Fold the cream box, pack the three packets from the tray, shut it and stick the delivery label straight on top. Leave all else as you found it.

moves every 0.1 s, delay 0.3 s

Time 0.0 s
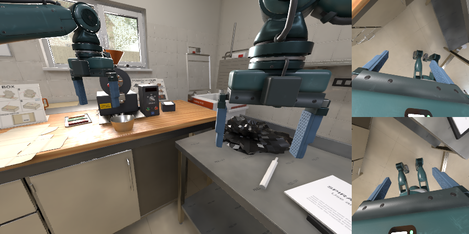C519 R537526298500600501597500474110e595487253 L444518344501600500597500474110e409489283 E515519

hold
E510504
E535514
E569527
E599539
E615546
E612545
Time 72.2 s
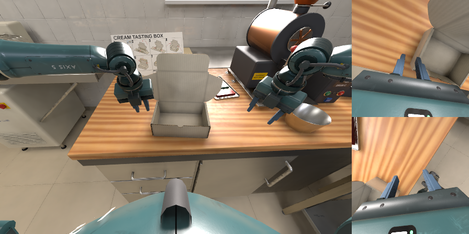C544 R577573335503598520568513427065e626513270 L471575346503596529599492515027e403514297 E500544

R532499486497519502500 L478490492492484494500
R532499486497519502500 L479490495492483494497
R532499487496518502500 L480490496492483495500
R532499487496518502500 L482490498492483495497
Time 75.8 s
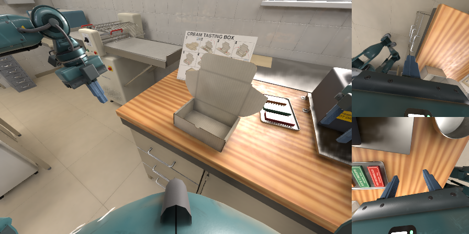C544 R623571315500600500481500402065e635530240 L442560339520598499550490586000e385515284 E500544

B498472547
B498475542
B498478536
B498481531
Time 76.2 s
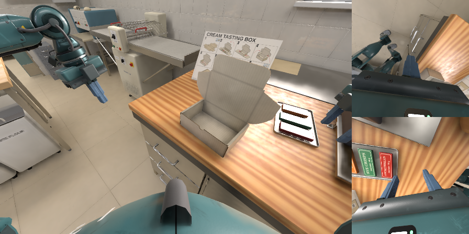C544 R623571315500600500481500402065e635530241 L442560339520598499550490586000e385515283 E500544

B498485525
B499489519
B499493512
hold
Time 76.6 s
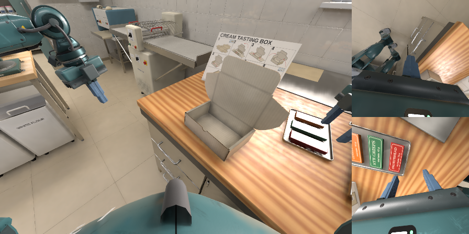C544 R623571315500600500481500402065e636530242 L442560339520598499550490586000e385515282 E500544

hold
hold
hold
hold
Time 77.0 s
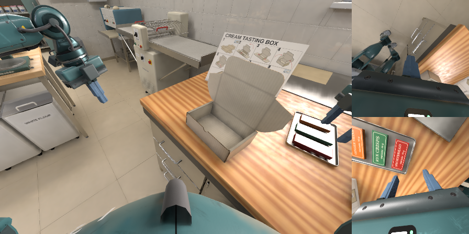C544 R623571315500600500481500402065e637530243 L442560339520598499550490586000e385515281 E500544

E499500
E486498
E459496
E430494
E414492
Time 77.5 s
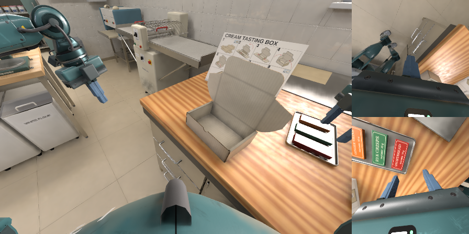C544 R622571316500600500481500402065e637530244 L442560339520598499550490586000e385515280 E500544

E419493
E444495
hold
hold
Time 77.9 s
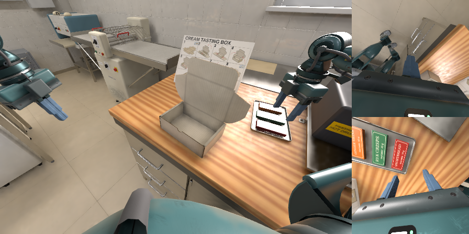C542 R594572345500600500509500400065e628531280 L414561318520598505524490597000e376516246 E484542

hold
hold
hold
hold
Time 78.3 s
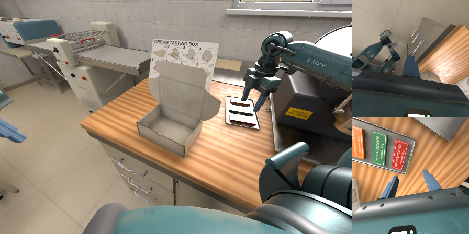C542 R576572357500600500523500403065e619531297 L402561304519598508510490599000e375516227 E476541

R502504504500507497500
R504508507500513494500
R505509509500516492500
R505509509500516492500
R505509508500516492500
R505510508500515492500
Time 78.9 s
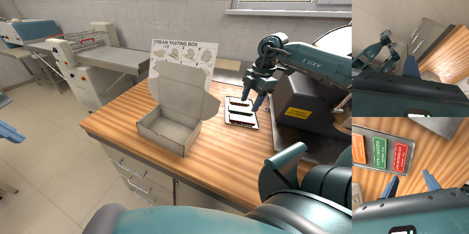C542 R577574359504600500514499401065e618530299 L402561304519598508509490599000e375516227 E475541

R505511509500515492500
R505513510500515493500
R507518512500512495500
R509521513501507496500
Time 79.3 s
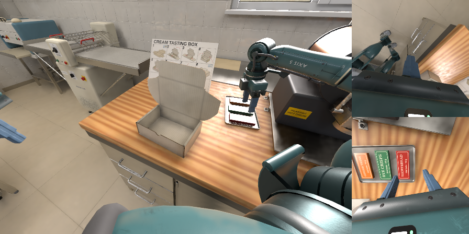C542 R579577362514599497493498400065e614527304 L402561304519598508509490599000e375516227 E475541

R506515509501503498500
hold
hold
hold
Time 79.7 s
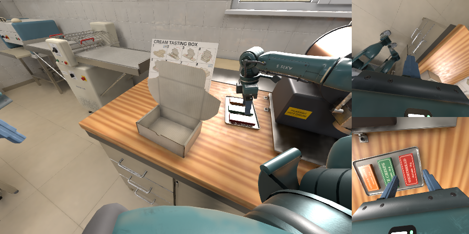C542 R582585367523597493473500404065e610526308 L402561304519598508509490599000e375516227 E475541

hold
hold
R500499499
R500499498
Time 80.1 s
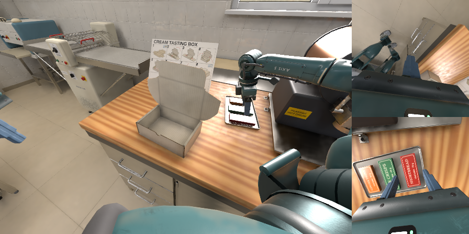C542 R583586368523597493472500404065e610526309 L402561304519598508509490599000e375516227 E475541

hold
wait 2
R500515500500500500493
R501529501
R501530501
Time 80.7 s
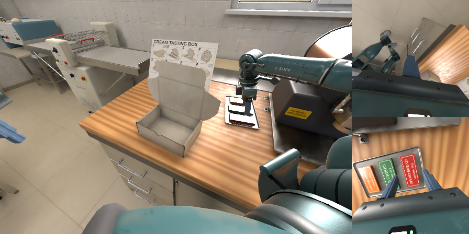C542 R583586368523597494472500404065e610526309 L402561304519598508509490599000e375516227 E475541

R501523501
R500518500
R500515500
R500509500
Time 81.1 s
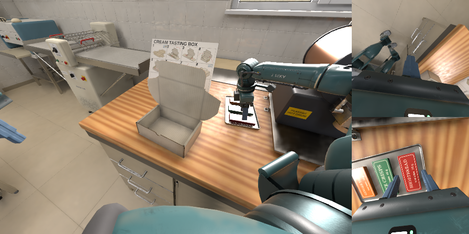C542 R583595368524597493472500404058e609528310 L402561304519598508509490599000e375516227 E475541

hold
R500500500
R500500500500499500481
hold
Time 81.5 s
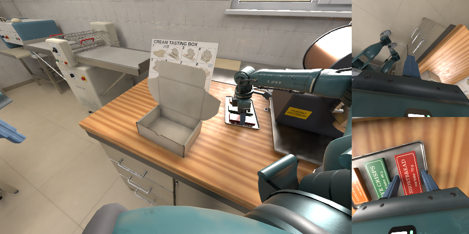C542 R583601368524597493472500404058e609529311 L402561304519598508509490599000e375516227 E475541

hold
hold
hold
hold
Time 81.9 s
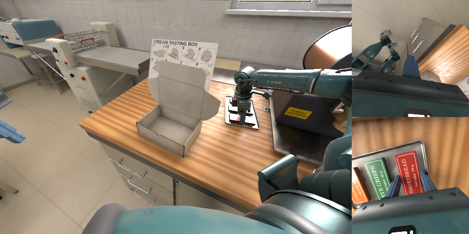C542 R583601368524597494473500404050e609529311 L402561304519598508509490599000e375516227 E475541

R500488500
R499474499
R495462492500499501500
R490458481500497502500
R485464469500493505500
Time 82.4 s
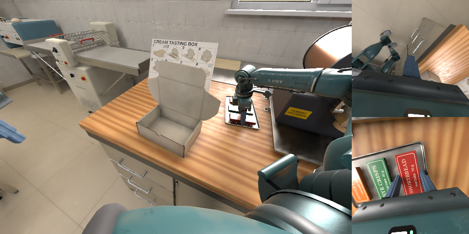C542 R583600368524597494473500404049e609529310 L402561304519598508509490599000e375516227 E475541

R481475459500490508500
R480481454500488509500
R478483452500487510500
R475485453500486509500
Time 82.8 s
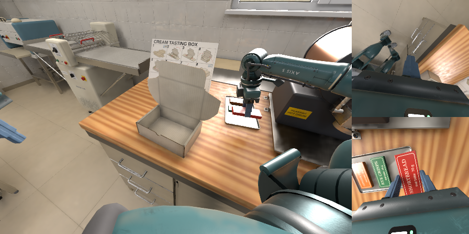C542 R579584360520598496478500402049e614529304 L402561304519598508509490599000e375516227 E475541

R473487456500484508500
R469491463499483506500
R465495470499482503500
R462498475499481502500
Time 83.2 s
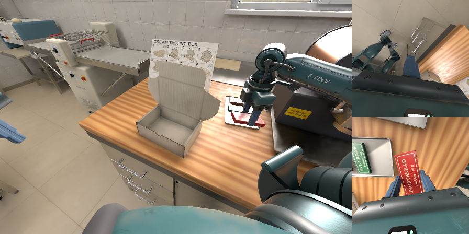C542 R568575338506600500500500400049e621535293 L402561304519598508509490599000e375516227 E475541

R461499479499481501500
R461500481499481500500
R461501484499481500500e478476529
R461502492500481499500e472471531
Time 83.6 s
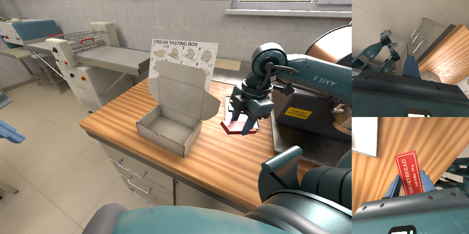C542 R556573327502600501523501403049e620533295 L402561304519598508509490599000e375516227 E475541

R461502501502482498500
R460503511504482497500
R461504519505483496500
R461504523505483495500
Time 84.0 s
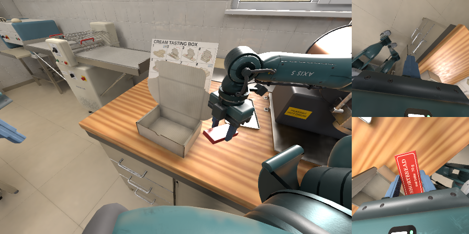C542 R537574321504600503552500415049e611523307 L402561304519598508509490599000e375516227 E475541

R461505524506483495500
R460507526506483495500
R463512525506484495500e455494517
R474528518504489497500e466503513
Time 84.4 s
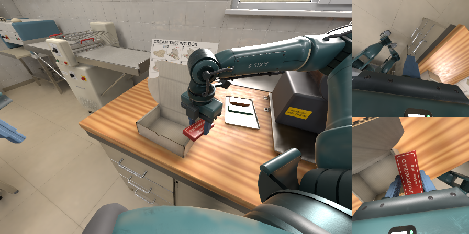C542 R520575329510599511572501431049e592514321 L402561304519598508509490599000e375516227 E475541

R486543510502494499500
R495546506
R499541503
R500530501
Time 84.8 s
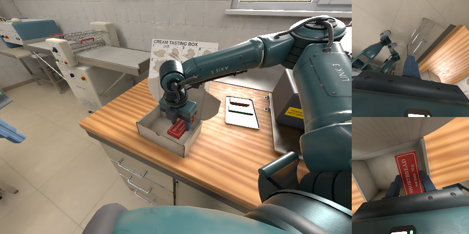C542 R507581338513597519584500445049e573512329 L402561304519598508509490599000e375516227 E475541

R500519500
R501510500
hold
hold
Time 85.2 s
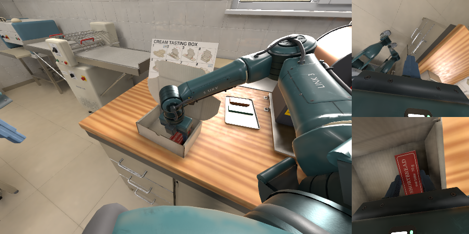C542 R506599340513597520585500447049e569520332 L402561304519598508509490599000e375516227 E475541

R501501502
R503503504
R503506504
R502508501
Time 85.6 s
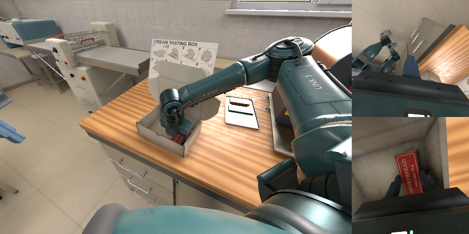C542 R506601340513597521585500447049e569521332 L402561304519598508509490599000e375516227 E475541

R501508500
hold
hold
R501505500
R501502500499500500510
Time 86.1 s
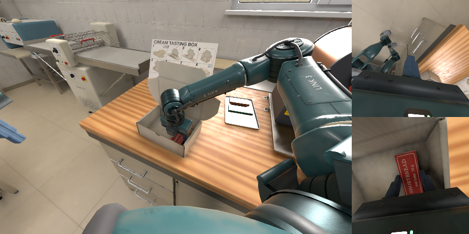C541 R506601341512597522585501447049e569522333 L402561304519598508509490599000e375516227 E475541

R501501500499500500508
hold
hold
R500496499
R497477496
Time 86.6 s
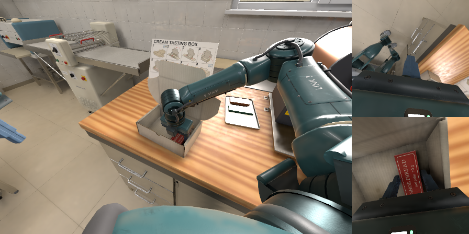C542 R506602341513597521585500447057e569522332 L402561304519598508509490599000e375516227 E475541

R495457491500500500509e501475494
R498448487499502500500
R506451484498505501500
R522467481496511503500
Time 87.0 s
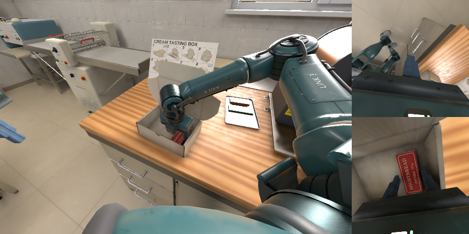C542 R506598340512597521585500447057e570520332 L402561304519598508509490599000e375516227 E475541

R537483478495515505500
R544492477494517506500
R544493477494518506500
R543493479494518505500
